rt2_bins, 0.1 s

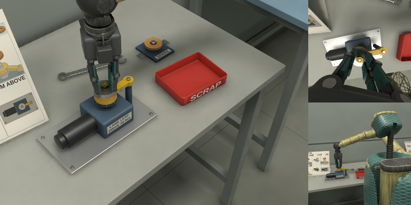R 647 319 146, 0 0 -100, -44 -90 0, 27. Camera 38 731 818, 51 -48 -71, -67 -74 2

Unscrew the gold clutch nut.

0 128 128 128 128 128 100 194
